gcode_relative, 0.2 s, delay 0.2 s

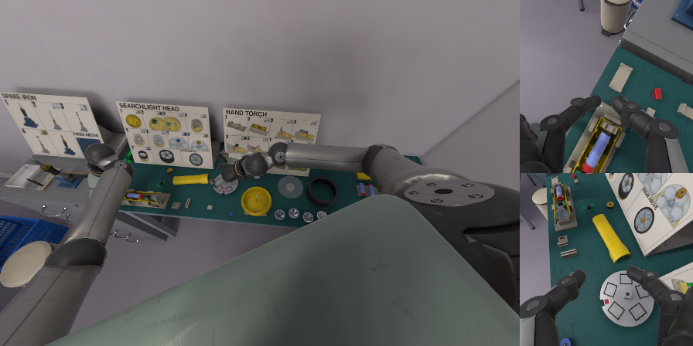R 536 -9 149, 50 58 -64, 75 -66 -1, 49, tips 0 -34 145, 23 103 129, 0 32 147, -23 100 131. L 659 435 105, 4 54 -84, 100 -7 0, 12, tips 0 16 145, 23 -102 129, 0 -14 146, -23 -101 131. Base. Head -23 57. Camera 122 -26 749, 49 -21 -85, -39 -92 0

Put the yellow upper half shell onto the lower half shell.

T1 G91 G1 X0.0 Y-0.7 Z0.0 A0.0 B0.0 C0.0 S49.0
T2 G91 G1 X-0.1 Y-0.7 Z0.4
M100 (base) -23.8 -45.1 -4.3
